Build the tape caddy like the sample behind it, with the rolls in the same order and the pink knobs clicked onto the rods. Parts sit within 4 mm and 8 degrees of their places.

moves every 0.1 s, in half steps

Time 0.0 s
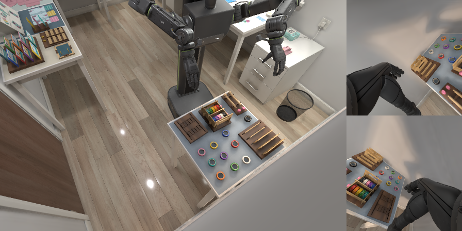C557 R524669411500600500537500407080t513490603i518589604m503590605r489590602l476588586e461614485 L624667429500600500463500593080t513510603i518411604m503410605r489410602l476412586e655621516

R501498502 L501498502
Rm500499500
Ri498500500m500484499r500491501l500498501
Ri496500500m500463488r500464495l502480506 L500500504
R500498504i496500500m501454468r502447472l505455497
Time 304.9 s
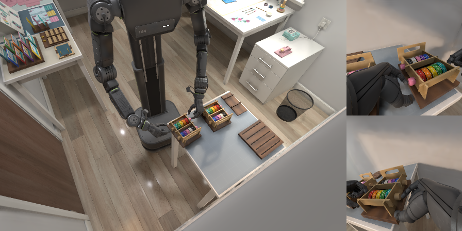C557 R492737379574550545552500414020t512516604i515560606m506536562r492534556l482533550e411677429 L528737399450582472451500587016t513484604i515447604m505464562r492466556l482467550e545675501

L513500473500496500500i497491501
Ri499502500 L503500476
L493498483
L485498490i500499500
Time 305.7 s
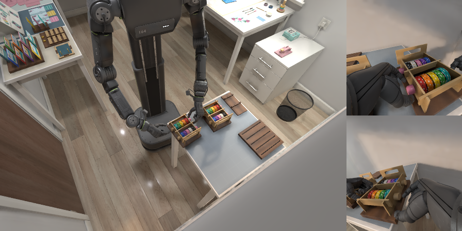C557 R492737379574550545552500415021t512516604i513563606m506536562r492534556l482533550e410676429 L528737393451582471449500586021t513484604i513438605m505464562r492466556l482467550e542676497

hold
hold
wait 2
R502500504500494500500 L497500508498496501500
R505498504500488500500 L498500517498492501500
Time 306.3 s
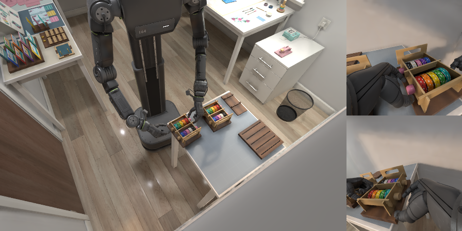C557 R492737379573550546553500415021t512516604i513563606m506536562r492534556l482533550e411676428 L528737394451582470448500586021t513484604i513438605m505464562r492466556l482467550e542676497

R505498502 L504500520498492501500
R503498501 L510498519500494500500e500496518
L507498521e508496519
L498498526500500500500
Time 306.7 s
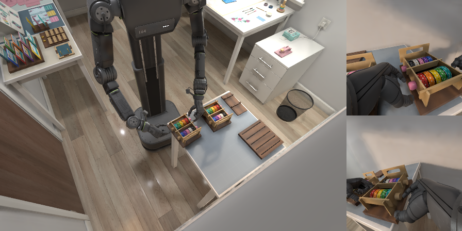C557 R492737379572550549556500417021t512516604i513563606m506536562r492534556l482533550e412676427 L529737397452582469445500584021t513484604i513438605m505464562r492466556l482467550e541676501

L486498530
L481498528499502498500
L485498519
R501498502 L489500510
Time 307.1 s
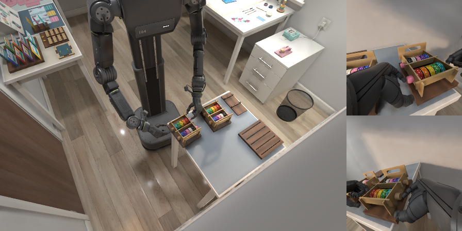C557 R492737379571550549556500417021t512516604i513563606m506536562r492534556l482533550e411676427 L526737401452582469446501584021t513484604i513438605m505464562r492466556l482467550e539676505

hold
R502500504
R503500505 L497498499
R504500507 L493498499
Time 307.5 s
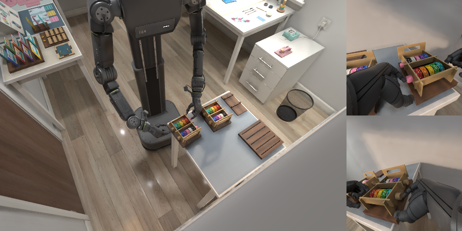C557 R493737379571550549556500417021t512516604i513563606m506536562r492534556l482533550e412676427 L526737401452582469446501584021t513484604i513438605m505464562r492466556l482467550e539676505

R510498511 L487498496
R514498513 L481500494
R519498519 L476500492
R524500524 L469500489
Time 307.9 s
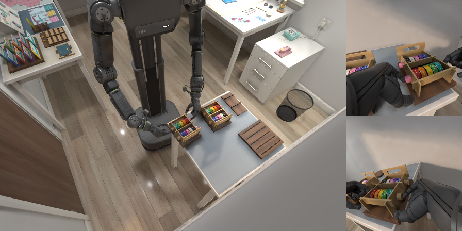C557 R493737380572550548555500416022t512516604i511564605m506536562r492534556l482533550e411677428 L525737401453583469445501584022t513484604i511436605m505464562r492466556l482467550e537676505

R530500527 L464498487499502503500
R535500532501494497500i502498500 L459498483i502502501
R537502532 L460498480i503504501
R500500500500500500500i502496501 L500500500500500500500t500502500i503503501
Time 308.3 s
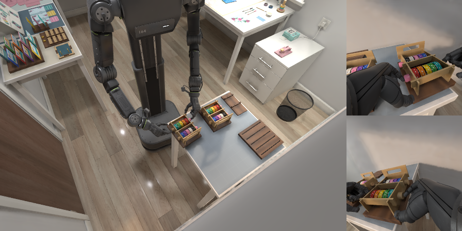C557 R494736380573551545552500415024t512516604i511568604m506536562r492534556l482533550e411677429 L524737401455583468443500582024t513485604i511432605m505464562r492466556l482467550e533677505

Ri503493502 Li504505501
Ri503491501
Li503504501
Ri502495500
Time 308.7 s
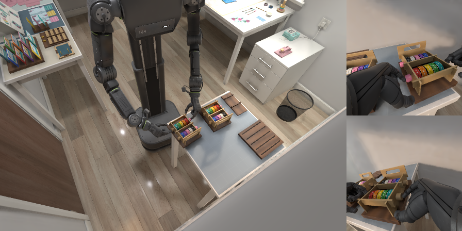C557 R493737379573551545552500415021t512515604i513562605m506536562r492534556l482533550e411677429 L525737401455583469443500582024t513486604i513436606m505464562r492466556l482467550e533677505

hold
R498500505502494499500 L498498501498504501500t500496500i501505499
R492502502501488497500 L506498503497510504500i500505499
R487504498503484496500 L517498502497512506500t500498500i500506499
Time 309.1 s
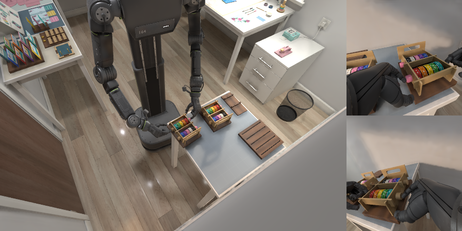C557 R492737379572550548555500417020t512516604i514560606m506536562r492534556l482533550e411677428 L525737401453583469445500584019t513483604i513439605m505464562r492466556l482467550e535676505

R488502495 L522498495t501490498i502514497m500500499r500500498l500500499
R490500494i499502500 L524500485497502504500t502480495i503522493m500500497l500500498
Ri498504500 L519500476t499500501i499496501m500500501r500500501l500500501
L511498474t499507502r500500501l500500501
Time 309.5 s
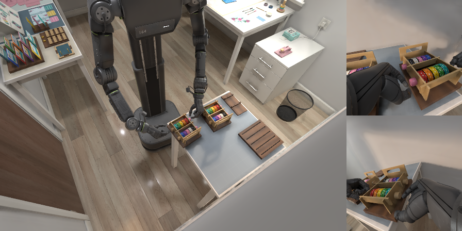C557 R491737378570550551558500419020t512516604i513561606m506536562r492534556l482533550e412676425 L529737398451581469447500585005t513474603i514448604m505464561r492467555l482468549e542675503

L501498479
R498498501 L490498485
L485498490t500502500
L486498491
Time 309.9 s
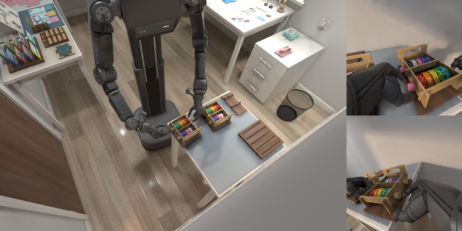C557 R491737378570550551559500419021t512516604i512562606m506536562r492534556l482533550e412676425 L527737395451581469447500585016t513481604i513440606m505464563r492466555l482467550e541676500

hold
L496500500
hold
hold
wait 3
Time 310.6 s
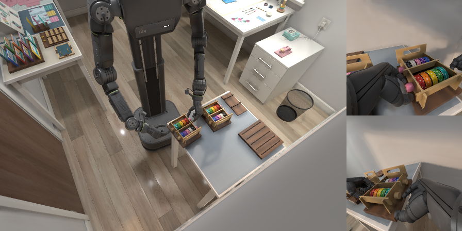C557 R491737378570550551559500419021t512516604i512562606m506536562r492534556l482533550e412676425 L527737395451581469447500585017t512481604i513440606m505464563r492466555l482467550e540676499

R505500502 L499498503500496500500t500503500i500497500
R509498504498502501500 L503498505502492499500
R509498504 L509500509t500502500
L512500514
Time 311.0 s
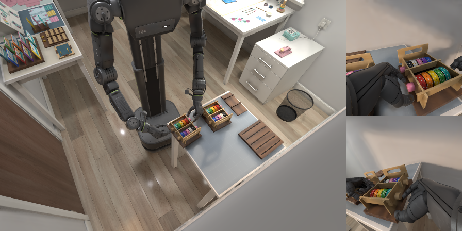C557 R492737379571550550558500418021t512516604i512562606m506536562r492534556l482533550e412676426 L527737396452582468444500583021t512484604i513437606m505464563r492466555l482467550e538677500

L507500521
R501500502 L498498526
L487498527499502498500
L483498527
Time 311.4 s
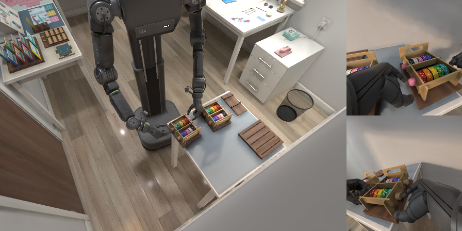C557 R492737379571550550558500418021t512516604i512562606m506536562r492534556l482533550e412676426 L527737400452582468444500583021t512484604i513437606m505464563r492466555l482467550e538676503

L485498519
R501498502 L489498510
hold
R502500504
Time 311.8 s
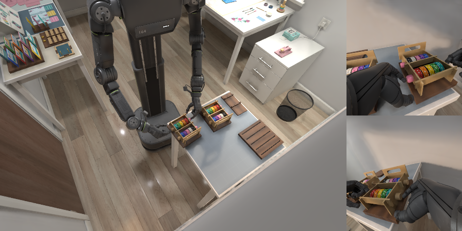C557 R492737379571550550558500418021t512516604i512562606m506536562r492534556l482533550e412676426 L525737401453582468445500583021t512484604i513437606m505464563r492466555l482467550e536676505

R503500505 L497500499
R505500506 L495500498
R511498512 L484498495
R518498518 L476496492
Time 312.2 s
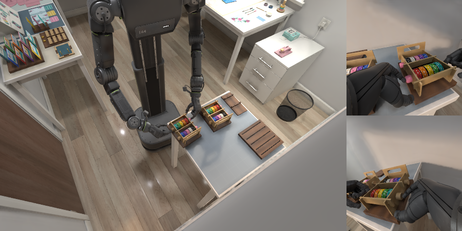C557 R493737379571550550557500418021t512516604i512562605m506536562r492534556l482533550e413676426 L525737401453582468444500583021t512484604i511437605m505464563r492466555l482467550e536676505

R525498525 L467496488
R530498532i501500500 L460496485
R536498538i502499500 L457494482i502504500
R542500541 L453494479i503507500
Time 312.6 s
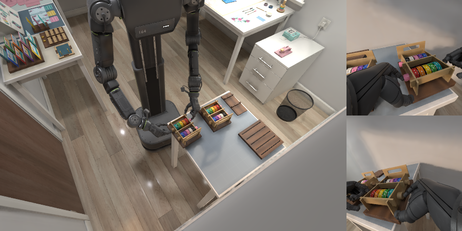C557 R494737380572552546554500416023t512516604i511567604m506536562r492534556l482533550e411677428 L523737401455584468442500581026t512484604i510427605m505464563r492466555l482467550e531677505

R542502541 L455494478i504511500
R498500501500498500500i503493502 L501500502500502500500t500504500i505513500
Ri504490502 Li506522501
R497498495500496500500i504490501 Li506526501
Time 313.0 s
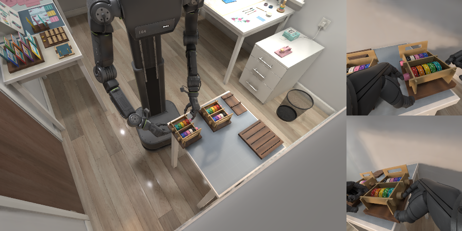C557 R493737379573552545553500415021t512516604i512563606m506536562r492534556l482533550e411677430 L524737401457584467439500579027t512487604i511431605m505464563r492466555l482467550e527677505

R503498501i503493500 L498500501498508501500i505517499
Li504512499
L496498500
R499502503503490496500i501499500 L504498503496510505500t500496500i500502501
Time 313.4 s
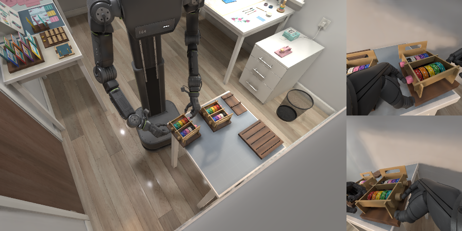C557 R493736379572552546554500416020t512516604i513559605m506536562r492534556l482533550e411677429 L524737401456584468441500581023t512488604i513441604m505464563r492466555l482467550e529677506

R493504499504486495500i501500500 L514500506495516507500t500495500i499499501
R491504496504486495500i501500500 L523500501494516505500t500495500
R489500492i500501500 L525500491496508505500t500498500i500502500
Ri499503500 L521500480t501492499i501509498m500500498r500500499l500500499
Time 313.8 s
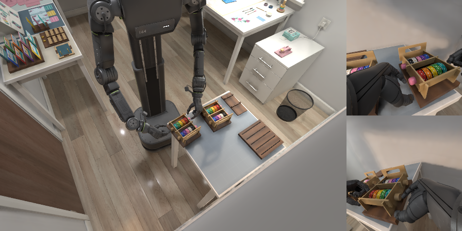C557 R492737378570549551559500419020t512516604i514560605m506536562r492534556l482533550e413676425 L527737400451581469446500584017t513483604i513441605m505464562r492466555l482467550e539675504

L514500475t500498500i500499500m500499500r500499500l500500501
Ri499502500 L504498478500498500500r500500501l500500501
L495498482r500500501
L489498488
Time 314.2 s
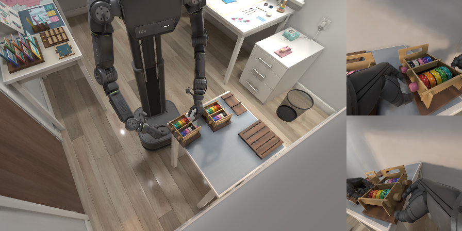C557 R491737378570549552559500419021t512516604i513562605m506536562r492534556l482533550e413676425 L528737396451581468446500584017t513481604i513440605m505463562r492466556l482467550e540676501

L486500491t500501500
L488500495
hold
hold
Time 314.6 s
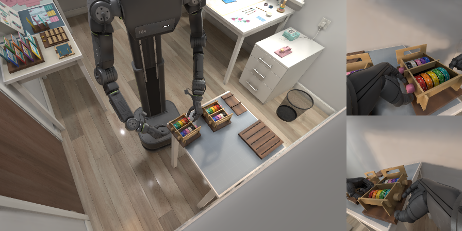C557 R491737378570549552559500419021t512516604i513562605m506536562r492534556l482533550e413676425 L526737395451581468446500584017t513481604i513440605m505463562r492466556l482467550e538677500

hold
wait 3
R501500506 L499498507502496499500t500503500i500498500
R504502507498500501500 L501498511502492499500
R504500507 L506498515502492499500t500502500
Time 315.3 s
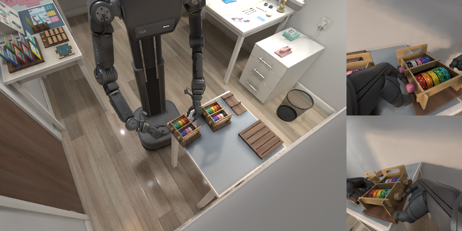C557 R492737378570550551559500419021t512516604i513562605m506536562r492534556l482533550e413676425 L526737396452582468444500583020t513484604i513438605m505463562r492466556l482467550e537677500

R503500505 L511498517i500499500
L507498521
L498500526500502500500
L487500527
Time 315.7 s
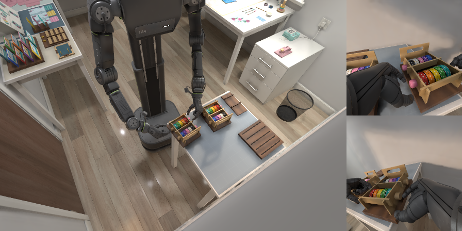C557 R492737379570550551559500419021t512516604i513562605m506536562r492534556l482533550e413676426 L527737399453582467443500582021t512484604i513437605m505463562r492466556l482467550e536677503

L483498527
L485498519
R499498503
L495500503
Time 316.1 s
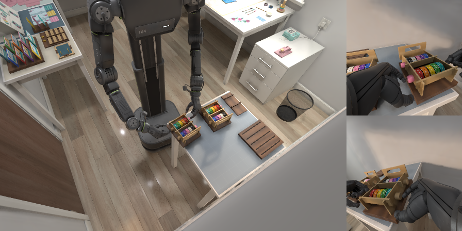C557 R492737379570550551559500419021t512516604i513562605m506536562r492534556l482533550e413676426 L525737402453582468443500582021t512484604i513437605m505463562r492466556l482467550e535676506

R502498504
R504498503 L496500500
R505498506 L495498498
R509498509 L489498497
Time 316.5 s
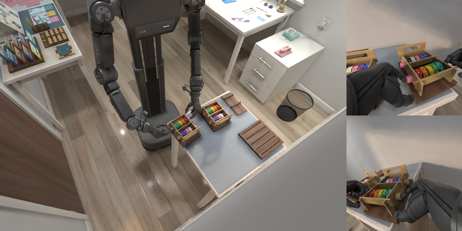C557 R493737379570550551559500419021t512516604i513562605m506536562r492534556l482533550e413676426 L524737402453582468443500582021t512484604i513437605m505463562r492466556l482467550e534676506

R512500514 L483496493
R516500517 L478496493
R519500519 L477496491
R520500521 L475498491
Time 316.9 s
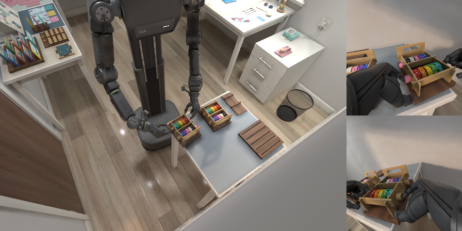C557 R493737379570551550558500418021t512516604i512562605m506536562r492534556l482533550e412677427 L523736402454583468442500582023t512484604i511434605m505463562r492466556l482467550e532677506

R525500525 L471498488i502503500
R530502532 L465496485i503506500
R537502537i502499501 L458494481
R538502539 L458494479i504509500
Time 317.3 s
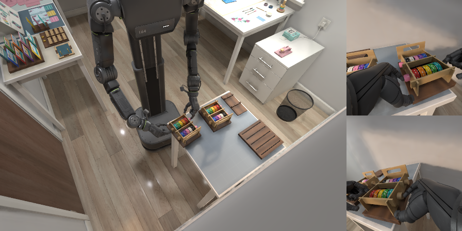C557 R493737380571552547555500417023t512516604i511566604m506536562r492534556l482533550e412677428 L522736402456583467440500580025t512484604i510429605m505463562r492466556l482467550e528677506

Li504512500
R500500500500500500500t500499500i503496502 L501500502500500500500i505516500
Ri504493502 L503500501i506520500
Ri505489501 Li505520499
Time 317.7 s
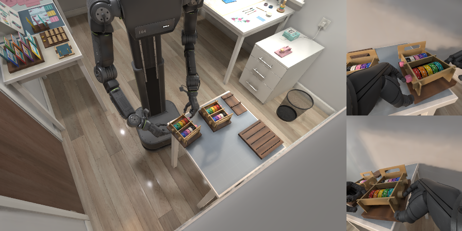C557 R493737379572552545553500415024t512515604i512568606m506536562r492534556l482533550e411677430 L523736402457584466438499578020t512484604i513440605m505463562r492466556l482467550e524677506

Ri504490500 Li503512499
L496498500498506501500
L496498500i501503500
R498500505503490496500i502494499 L504498503495510503500t500498500i499496501
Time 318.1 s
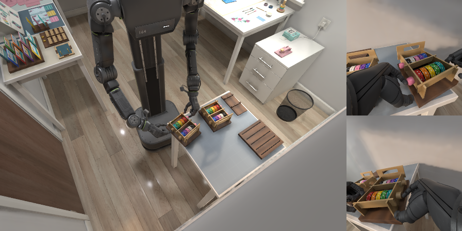C557 R493737379572552546554500416022t512515604i513564606m506536562r492534556l482533550e411677429 L523736402456584467439500579016t513484604i514447605m505463562r492466556l482467550e526677507

R494500501504482495500 L514500506494516505500i499494501
R489500497504482495500 L523502501494516505500t500498500i500493501
R490500494i500498500 L525504491i500495500
R490500494i498503500 L522500482i500498500
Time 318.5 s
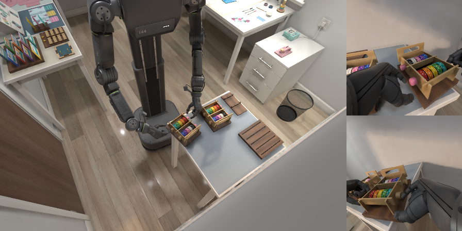C557 R491737378569549553561500421020t512515604i515559605m506536562r492534556l482533550e413676425 L526737401452582468445501584018t513482604i513440605m505463562r492466556l482467550e537676506

Ri498505500 L517500476498498501500
L508498476
L497498481500498500500
L489498488
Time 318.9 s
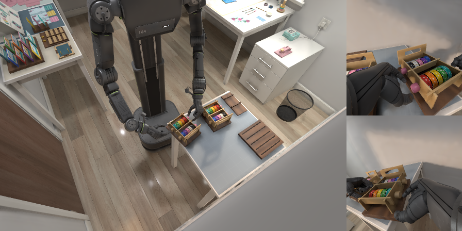C557 R490737378569549553561500421023t512515604i513564605m506536562r492534556l482533550e413676424 L527737397452581467445501583018t513482604i513439605m505463562r492466556l482467550e538676502

R501498502 L485498490
L487498493
hold
hold
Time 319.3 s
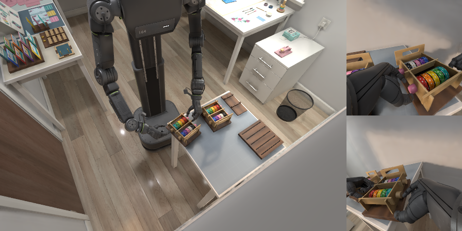C557 R491737378569549553561500421023t512515604i513564605m506536562r492534556l482533550e413676424 L525737396452582468445500583018t513482604i513439605m505463562r492466556l482467550e536677501

hold
hold
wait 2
R499498498500494500500t501501500 L494500505500488500500t500502500i499498500
R499498494500490500500t501507499i500494499m500500499r500500499l500500499 L490500512502476499500
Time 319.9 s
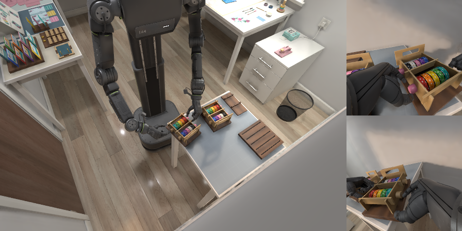C557 R491737378568549554562500421022t512515604i513564605m506536562r492534556l482533550e413676424 L525737396452581467443501582018t513482604i513439605m505463562r492466556l482467550e535677501

R499498489498486501500t500502500i499498500m499500500 L496500518503478501500
R501500488498486501500t500507499i500494499m500500499 L504500520502486499500i500499500
R503500494t500498501i500502501m500500501l501500500 L503498523
R507500501r500500501 L495500525
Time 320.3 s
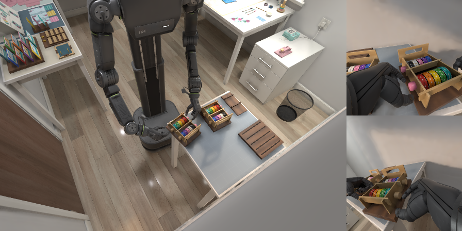C557 R490737376564550558567500426015t513520604i513559605m505536562r492534555l482533550e416675419 L525737399456582463436500576021t512483604i513437605m505463562r492466556l482467550e526678504

R507498505 L485498528
Rt500498500 L480498526
L484498517
hold
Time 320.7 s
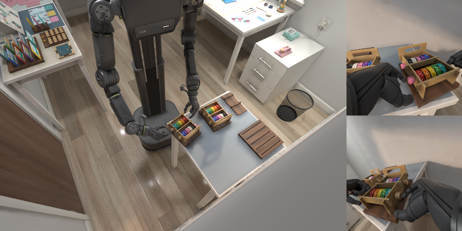C557 R491737377564550559568500427020t513517605i513562606m505536563r492534556l483533550e416675419 L523736403456582463435500576021t512484604i513437605m505463562r492466556l482467550e523677508

L497500504
hold
hold
hold
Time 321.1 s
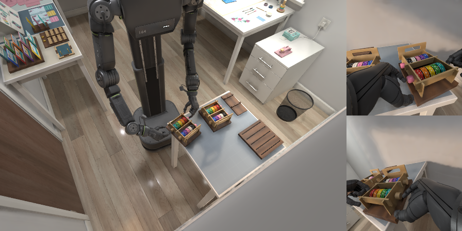C557 R492737377564550559568500426020t513516605i513562606m505536563r492534556l483533550e416675419 L522737403456582463435500576021t512484604i513437605m505463562r492466556l482467550e523677508

hold
hold
hold
R502498504 L498500501
L496500502
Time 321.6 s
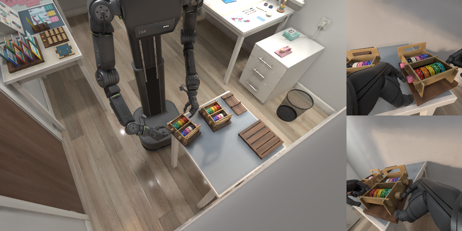C557 R491737377564550559568500426020t513516605i513562606m505536563r492534556l483533550e416675419 L522737403456582463435500576021t512484604i513437605m505463562r492466556l482467550e523677508

R503498505 L496500500
R503500505 L496500500
R507500510 L494498497
R512498514 L491498496
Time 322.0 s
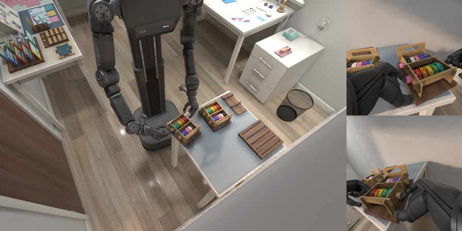C557 R492737377564550559568500426020t513516605i513562606m505536563r492534556l483533550e416675420 L522737403456582463435500576021t512484604i512437605m505463562r492466556l482467550e522677508

R514498518 L488496495
R516498521 L483496493
R518500522i501500500 L482496491498500501500
R519500524 L480496488i502502500
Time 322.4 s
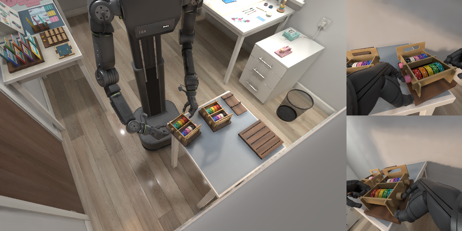C557 R493737378564551557566500425020t513516605i512562605m505536563r492534556l483533550e415675421 L521737403457583463434500575022t512484604i511435605m505463562r492466556l482467550e520677508

R520502526 L481496485i502503500
R522502525i502501501 L482496482i503504500
R522502525 L481496485i503506500
L478496489i504509500
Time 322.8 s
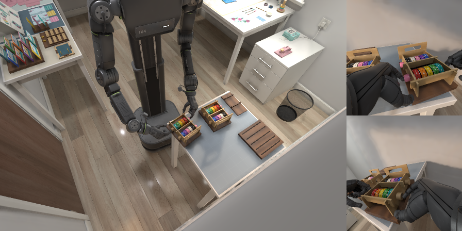C557 R493737378565551556566500424019t513516605i512561604m505536563r492534556l483533550e415676422 L521736402458583463433500574024t512484604i510430605m505463562r492466556l482467550e518677507

L474496493i504511500
Ri502503502 L475498495i505514500
L477500491i505516500
Ri502504502 L480500488i505519499
